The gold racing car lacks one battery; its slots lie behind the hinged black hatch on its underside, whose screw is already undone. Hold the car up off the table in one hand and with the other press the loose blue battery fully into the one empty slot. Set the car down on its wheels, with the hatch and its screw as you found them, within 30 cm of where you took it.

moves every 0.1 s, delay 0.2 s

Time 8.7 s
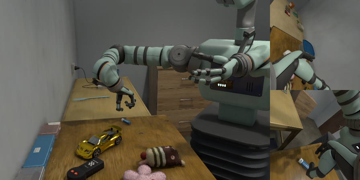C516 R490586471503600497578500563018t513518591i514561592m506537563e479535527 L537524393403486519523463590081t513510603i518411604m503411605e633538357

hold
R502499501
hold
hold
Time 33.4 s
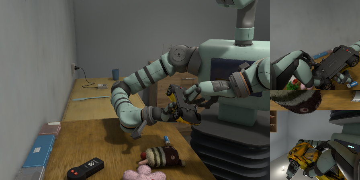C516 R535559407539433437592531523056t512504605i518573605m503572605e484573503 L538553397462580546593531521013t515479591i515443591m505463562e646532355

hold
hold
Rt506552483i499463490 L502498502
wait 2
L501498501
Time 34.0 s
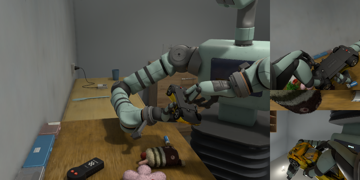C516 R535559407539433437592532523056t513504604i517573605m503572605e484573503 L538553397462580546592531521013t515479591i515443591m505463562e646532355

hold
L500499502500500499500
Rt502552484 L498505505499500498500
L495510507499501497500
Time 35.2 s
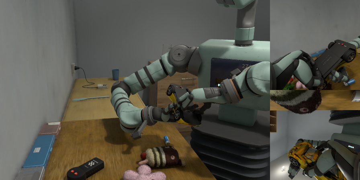C516 R535559407539433437592532523056t514504604i516573605m503572605e484573503 L535559400465582546594529520013t515479591i515443591m505463562e640535356

hold
Lt500497500i500501501
Lt500495500i501504501
Li501505500
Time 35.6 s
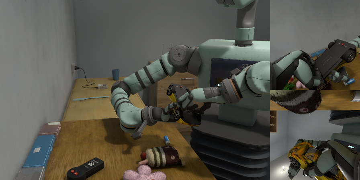C516 R535559407539433437592532523056t513504604i516573605m503572605e484573503 L535559400466582546594528520013t515479591i514443591m505463562e640534356

Li501505500
Lt500498500i500505500
Li500505500
Rt501552484m501477495 Lt500502499i500501499
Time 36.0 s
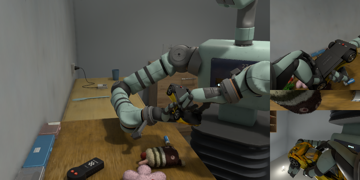C516 R535559407539433437592532523056t513504604i516573605m503572605e484573503 L535559400466582546594528520006t515474591i515448592m505463562e640534356

Lt500500498i500501498m500500499
L501498501499500500500t500499499i500502499m500500497
L502497500497499500500
L503494499495498500500t500498500i500502500m500500497
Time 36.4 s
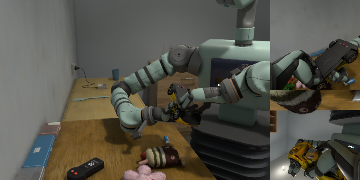C516 R535559407539433437592532523056t510505604i517573605m504573605e484573503 L535559400466582546594528520005t515474590i515450591m505463562e640534356

Rt506551484m500476494 L504491499491498499500t500497499i500503499m500500497
L505489499487497497500t500497499
L505487500485496497500t500497501i500499501m500500504
Rt508551484 L505487502485495497500t500499501i500500501
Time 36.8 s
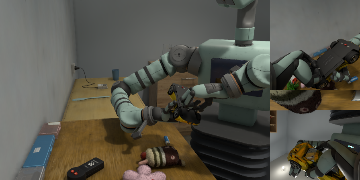C516 R535559407539433437592532523055t508505604i517573605m504573605e484573503 L536557399466587536594529520001t515472589i516454590m505463558e640531356

L504487502485495497500t500500501i500498501
L504486502485495497500t500499500i500501500
Rt508551484 L504489503488496497500t500499500i500499500
L503492503491498498500
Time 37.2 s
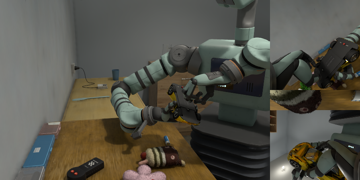C516 R535559407539433437592532523056t509505604i517573605m503573605e484573503 L538552399468594512594529520000t515470590i516453591m505463562e637520357

L502495501495499499500
hold
hold
L501501500504501501500t500503500i499497500
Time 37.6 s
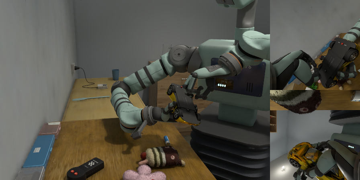C516 R535559407539433437592532523056t511504604i517573605m503573605e484573503 L539550399470595501594529520000t515469590i516452591m505463562e634513359

Rt507552484 L500502500508503502500t499509501i498491501
L500504499511505503500t499509500i498491500
L500506498514506504500
L500506498515506505500t500503500i500497500
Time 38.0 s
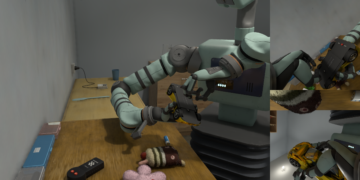C516 R535559407539433437592532523056t512504604i516573605m503572605e484573503 L538551399469595509594529519007t514474591i515447592m505463562e636516358

L499506498515506505500i500499500
L499505499513505504500
L500503500511504503500
L500504501508503502500
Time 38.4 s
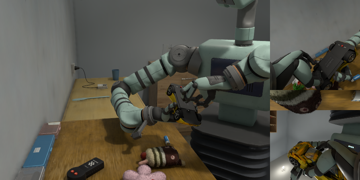C516 R535559407539433437592532523056t513504604i516573605m503572605e484573503 L538553399465589530594531517013t514479590i514442591m505463562e641526356

L499505501506502502500
L498506504
L498506505
L498505505501500500500
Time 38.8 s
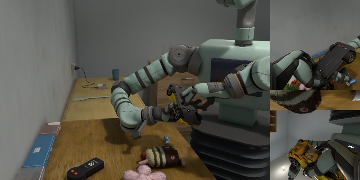C516 R535559407539433437592532523056t513504604i516573605m503572605e484573503 L537556399464582544593532517013t514479591i514442591m505463562e643532355

Rt503552483 L498504504
L500502502
L501500501
hold
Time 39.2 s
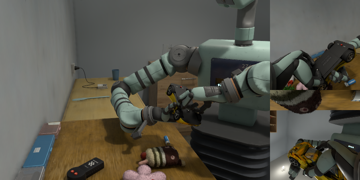C516 R535559407539433437592532523056t513504604i516573605m503572605e484573503 L535558400464582545593532517013t514479591i514442591m505463562e641535356

hold
L502499501502498498500t500499500i500501500
L503499502505495497500t500496499i500503499m500500499
L503500502505495497500t500499500i500501500m500500501
L502502502504496497500t500497499i500503499m500500499
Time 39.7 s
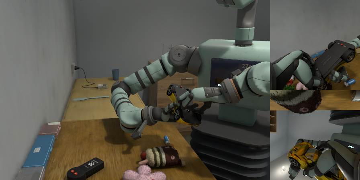C516 R535559407539433437592532523055t513504604i516573605m503572605e484573503 L535559400464582545593531518013t514479591i514442591m505463562e641535356

L501501502502497498500t500500501i500500501m500500501
L501499502t500499500i500502500m500500499
Lt500498499i500503499m500500498
Rt503552484 Lt501497499i501504498m500500497
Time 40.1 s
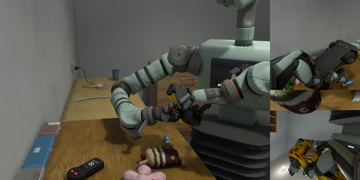C516 R535559407539433437592532523055t513504604i516573605m503572605e484573503 L536560401465580548593525527009t514476590i515445591m505463562e641536356

Lt500498500i500502499m500500497
Lt500500501i500500501m500500497
hold
Lt500502501i500499501
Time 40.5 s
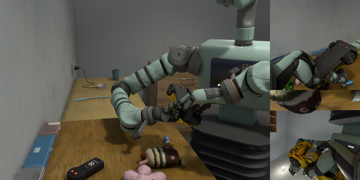C516 R535559407539433437592532523055t513504604i516573605m503572605e484573503 L536560401465580548593525527005t515473589i515448590m505463559e641536356

hold
Lm500500501
Lt500499500i500502500m500500502
Li500503499m500500501
Lt500498500m500500499
Lm500500498
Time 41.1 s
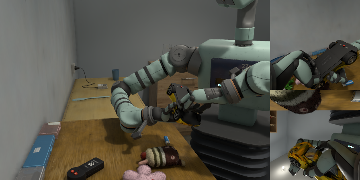C516 R535559407539433437592532523055t512504604i516573605m503572605e484573503 L536560401465580548593525527006t515474590i515447591m505463558e641536356

hold
L502497500497499500500i500502500
L503494500493498499500t500499500
L504491500490497497500
L504489499487496497500t500498499i500503499m500499499
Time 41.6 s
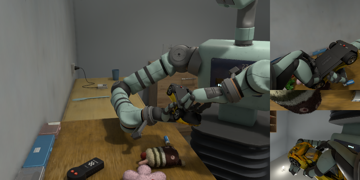C516 R535559407539433437592532523055t512504604i516573605m503572605e484573503 L536559401465582545593525527003t515472590i515449591m505463557e640535356

L504490499488496498500t500497499m500499498
Li501503498
Lt501497499i501503498m500500498
Rt503551484 Li501504498m500500498
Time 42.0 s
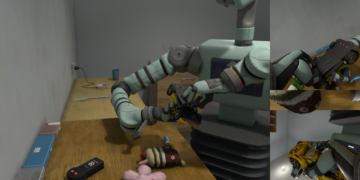C516 R535559407539433437592532523055t512504604i516573605m503572605e484573503 L537556400466589529592527528000t515470589i515450591m505463555e639527356

hold
Lt500501500i500502499m500500501
R501498501 Lt499506502i499497501m500500505
Lt499510503i499493501m500501507
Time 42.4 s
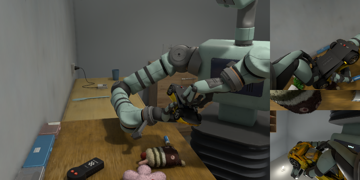C516 R535559407539433437592532524055t511505604i516573605m503572605e484573503 L537556399466589529592526528000t515467588i516451590m505463553e638527356

Lt499509502i499492501m500501507
hold
Li500498500
hold
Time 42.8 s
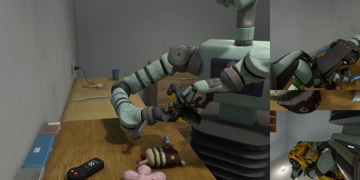C516 R535559407539433437592532523055t510504604i516572605m503572605e484573503 L537556400466589529592526528010t514477591i515444591m505464561e639527356

hold
L501499500500502501500
L501500499500504502500
L500502500499503501500
L499503501498501500500
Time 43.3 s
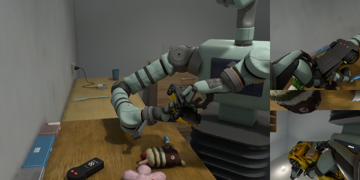C516 R535559407539433437592532523055t510504604i516572605m503572605e484573503 L537556399466589530593527526012t514478591i515443591m505464562e639527356

L500502502
hold
hold
hold
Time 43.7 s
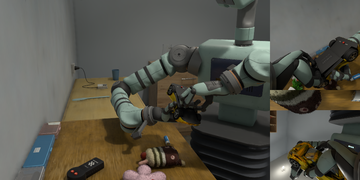C516 R535559407539433437592532523055t510504604i516572605m503572605e484573503 L537557399466589529593528524012t514478591i515443591m505464562e639528356

Rt506552484m500477494 Lt500496500i500504500
Lt500495500i500505500
Li500505500
Li501505500
Li501505500
Lt500499500i500499500
